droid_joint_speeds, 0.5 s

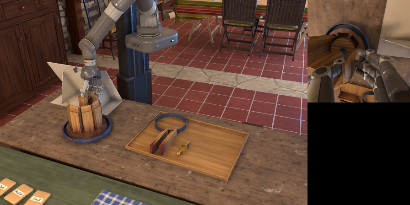R joints 46 51 -51 124 70 48 79, 83 -474 162, 9 -15 -98, -35 92 -17, 11, tips 0 -39 177, 30 4 174, 0 -5 166, -30 4 174. Torso joints 933. Base. Camera 1410 -1296 957, -62 61 -49, 71 71 -2

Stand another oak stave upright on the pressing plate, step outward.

[-0.04, 0.02, 0.01, 0.01, 0.05, -0.05, 0.01, 1.00, 0.000, 0.000, 0.000, 0.000, 0.000, 0.000, 0.000, 0.000, 0.000, 0.000, 0.000, 0.000, 0.000, 0.000, 0.000, 0.000]
